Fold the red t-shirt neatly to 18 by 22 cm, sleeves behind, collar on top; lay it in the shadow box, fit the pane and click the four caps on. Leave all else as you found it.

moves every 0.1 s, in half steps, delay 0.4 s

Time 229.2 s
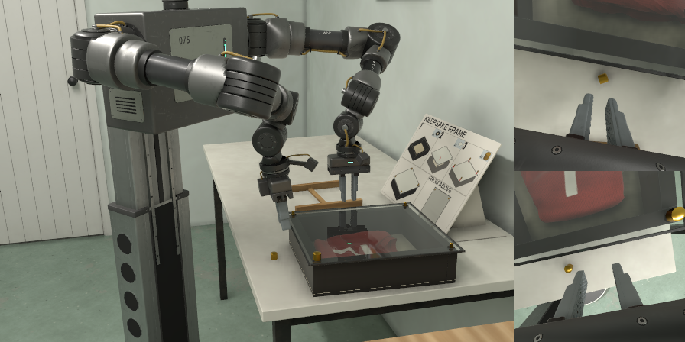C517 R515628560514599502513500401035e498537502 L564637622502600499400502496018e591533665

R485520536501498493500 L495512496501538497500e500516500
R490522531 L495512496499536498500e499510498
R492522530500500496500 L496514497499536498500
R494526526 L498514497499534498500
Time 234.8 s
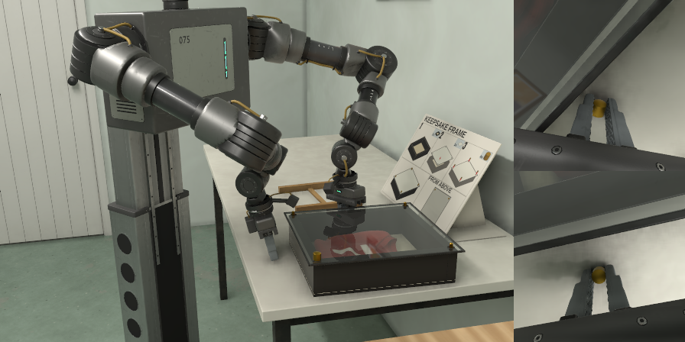C517 R509657578521598503513500401017e497565519 L562657619504600495440506580017e589549663

R500470500 L504444495485490506500
R501466502 L507440496481488506500
R499464503500498500500 L510444497478486505500
R501460502500494500500 L513448495476486506500
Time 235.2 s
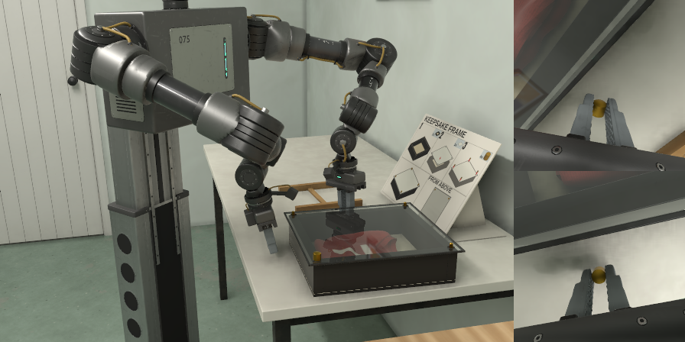C517 R508652578522598503513500401017e499562519 L562646619503600493438507578017e589544667

R500458504500492500500 L514460492474486507500
R503454505500490500500 L514470492474484507500
R502456508500490500500e519452510 L517478493474482507500
R503456510500490500500e523440512 L517482493473482508500
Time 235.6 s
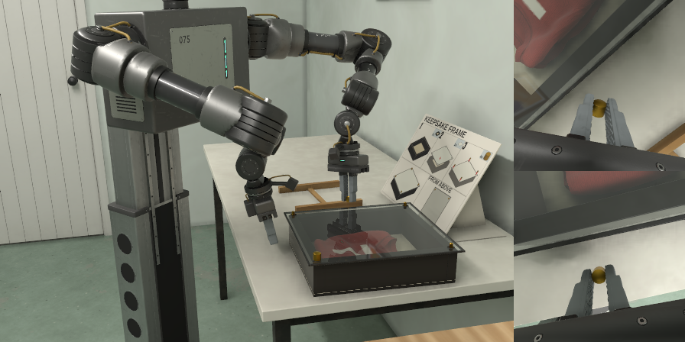C517 R509646578522598503514500401017e501558519 L563635619501598481432515572017e588538679

R503464510500490500500e519446517 L519482494470482508500
R504470511500488500500 L521482493470482508500
R504476511500486500500 L523484492470482508500
R507480512500484500500 L525484491470482508500
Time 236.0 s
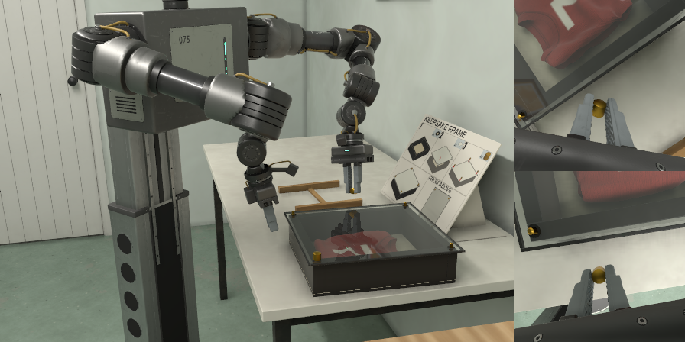C517 R509636580522598505521500402017e505548521 L567629617499593462423523559017e581536697

R509482511500484500500 L526486493470482508500
R510484513500484500500 L528486493470482508500
R511484515500484500500 L528486493470480508500
R511486515500484500500 L528486493468480509500
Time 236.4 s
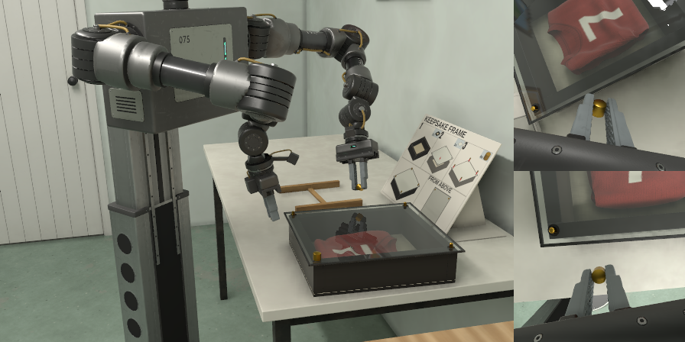C517 R510632582521598506528500404017e506542522 L571627616499585447416528546017e576536706

R511486515500482500500 L528488493468480509500
R511488516500482500500 L530490492468482509500
R513488516500484500500 L530490492470480508500
R513490516500484500500 L530490492470480508500
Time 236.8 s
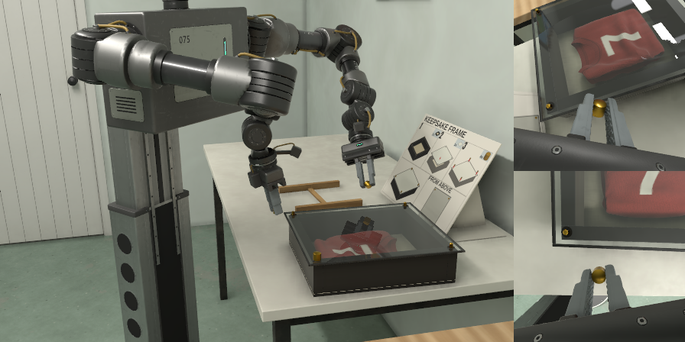C517 R512628585520598508540500408017e507539523 L577624614504571430409531527017e570536713

R511492516502484499500 L528490493470480508500
R511494516502484499500 L526492493470482508500
R513496516500484500500 L526494493470482508500
R512496514500484500500e499510503 L526496493470482508500
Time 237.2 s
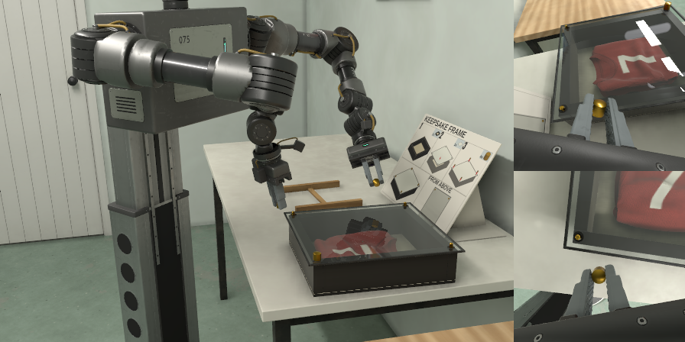C517 R514626587519598510549500413017e508538524 L582622613509558419405530511017e569538715

R511498515500484500500 L528496493472482507500
R511500515500486500500 L527498494472482507500e508536477
R509500516500486500500 L526498493474482507500
R509500516500486500500 L524500494474482507500
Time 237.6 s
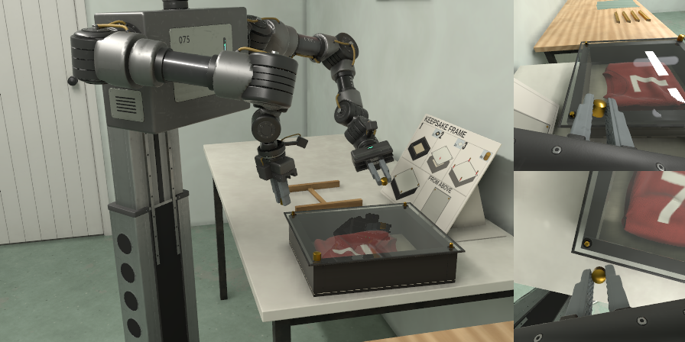C517 R517625591518598513558500419017e508537525 L587620612517541410403525494017e569542714

R508500514500486500500 L524502494474484507500
R510500513500486500500 L522504495475484505500
R510500513500488500500 L521504493478484505500
R509502511500488500500 L518506492478486505500
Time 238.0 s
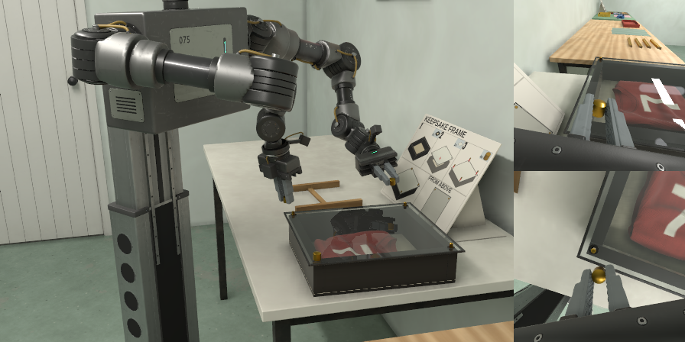C517 R519625593516598514566500425017e508538526 L593620611526526407404518479017e570549710

R506502510502488499500 L517506493480486505500
R506504510502490499500 L513508495480488505500
R507502508500492500500 L513508495484488504500
R506504506500492500500 L510512494486490503500
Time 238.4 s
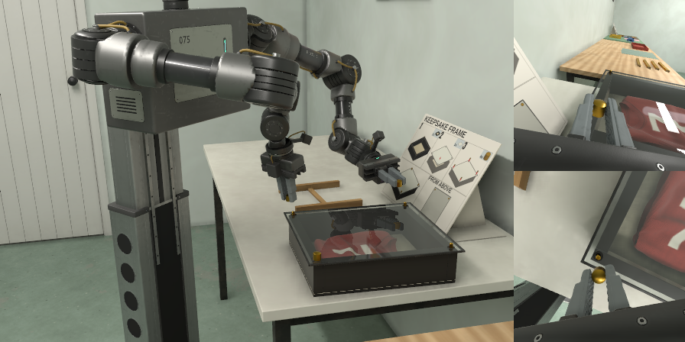C517 R521625596515598516572500431017e509538528 L597621609534512407406509467017e570558705

R505510504 L508524493
R503516505 L503534494
R502512503 L503528496
hold
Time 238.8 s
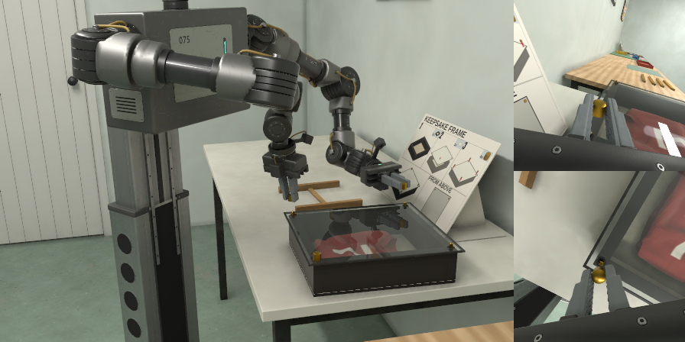C517 R522626598514598517577500436017e509539529 L600623608542501409409501458017e568568700

L500502500
hold
hold
R500502500 L500500500
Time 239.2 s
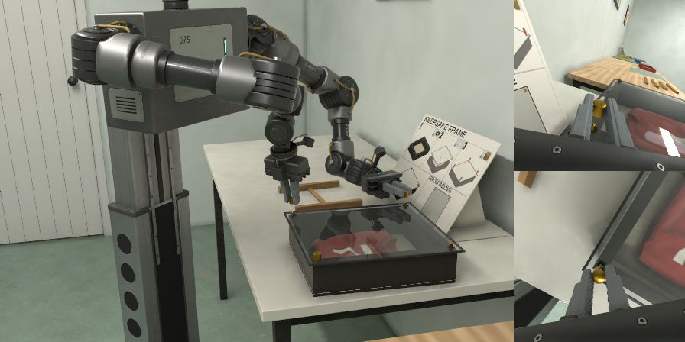C517 R523628599514598517578500437017e509540530 L601628608543500410410500457017e567573697

R500508500 L500504500498500501500
R500512500497500499500 L500506500
R499512498 L502508499
R500512500 L502506499
R500512500 L500508500
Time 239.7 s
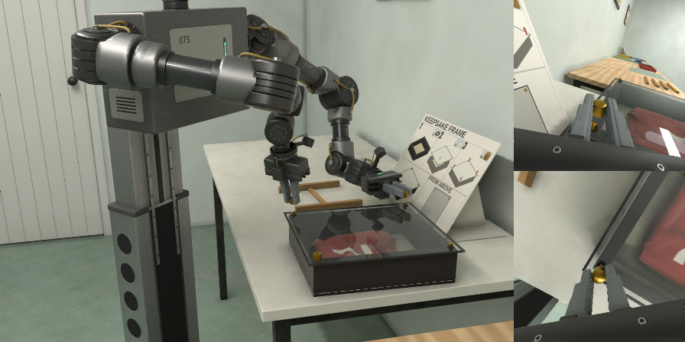C517 R523629599514597517578500437017e509541530 L601628608543500410410500457017e566573697

R500512500 L500508500
R499512498 L500508500
R499512498 L499508498
R500510500 L497508499
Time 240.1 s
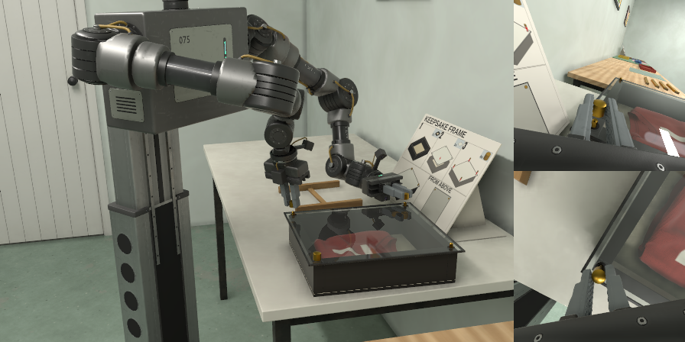C517 R523631599514598516578499437017e509542531 L601630608543499410410500457017e566575696

R500510500 L497508499
R500508500 L500506500
R500508500 L500506500
R500500500 L500498500
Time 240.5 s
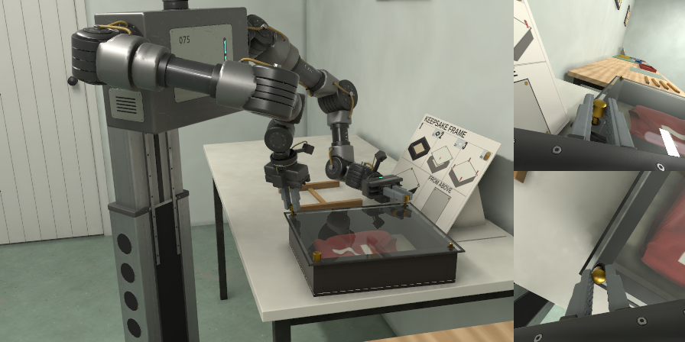C517 R523633599514598516578499437017e509544531 L601631607543499410410500457017e566576695

hold
R498494501
hold
hold
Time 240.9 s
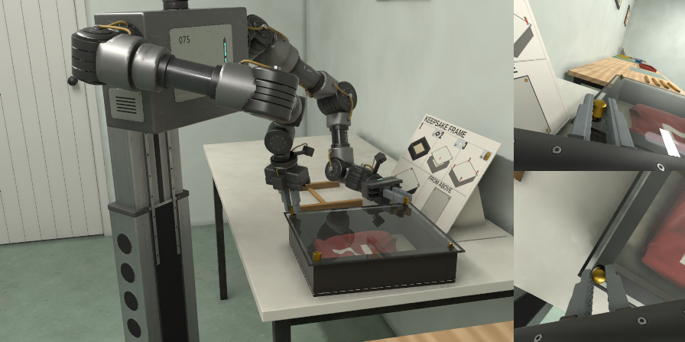C517 R523635599514598516578499437017e508545531 L601632608543499410410500457017e565577695

hold
R498500501501500502490
R498502501
R498504501
R498506501
R498506501
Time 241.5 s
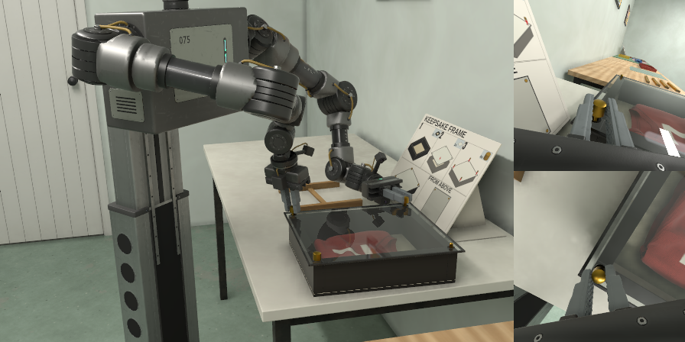C517 R523634599514598516578499437017e508545531 L601632607543499410410500457017e565577695

R498506501
R498504501
R498504501
R498504501
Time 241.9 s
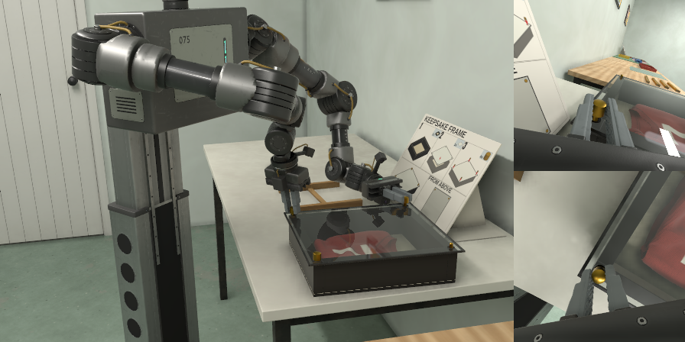C517 R523635599514598516578500437017e508545531 L601632607543499410410500457017e565577695

R498506501
R498506501
hold
hold
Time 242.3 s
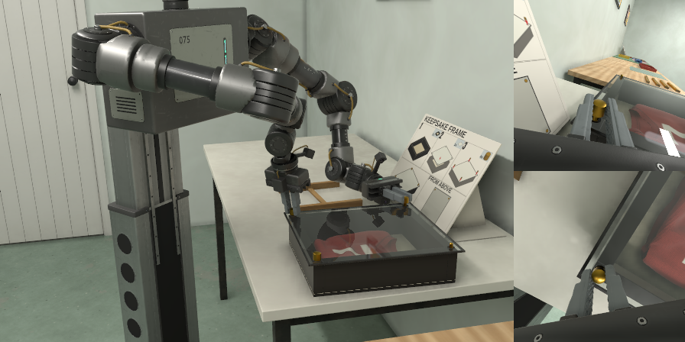C517 R523636599514598516578500437017e508546531 L601632607543499410410500457017e565577695

hold
R498504501
hold
hold
R499504503
R501506502
R500506500
R499504498
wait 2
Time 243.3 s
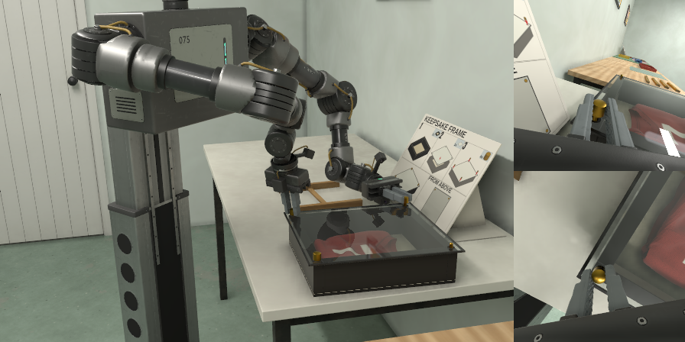C517 R523636599514598516578500437017e508546531 L601632607543499410410500457017e565577695

R499506498
R496506497
R495506498
hold
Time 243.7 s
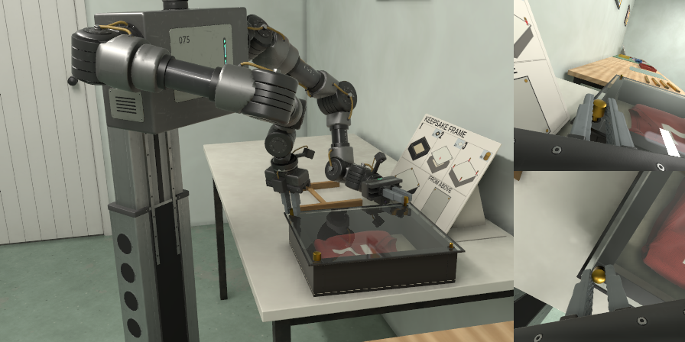C517 R523636599514598517578500437017e508546530 L601632608543499410410500457017e565577695

R496504500
R495506503
hold
R496504505
